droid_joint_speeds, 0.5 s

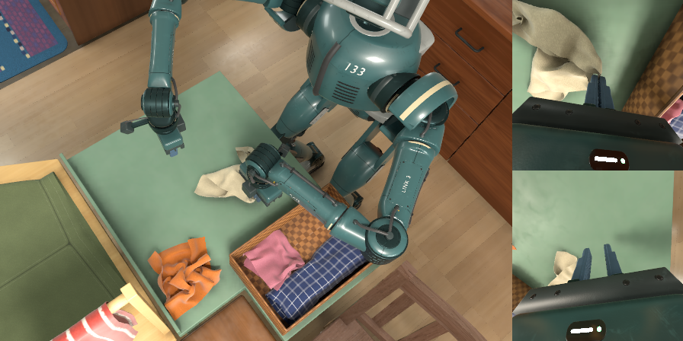R joints 110 26 -114 83 -70 79 62, 518 -128 88, -1 0 -100, -18 -98 0, 24. L joints 85 34 -87 111 87 -91 -103, 405 97 41, 0 -1 -100, -1 100 -1, 2. Torso joints 248. Base. Camera 734 437 1212, -28 -31 -91, -79 61 4

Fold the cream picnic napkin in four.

[-0.05, -0.07, 0.03, -0.01, -0.02, -0.02, -0.18, 0.78, 0.00, 0.01, 0.00, 0.02, 0.00, 0.00, 0.01, 1.00, 0.000, 0.000, 0.000, 0.000]
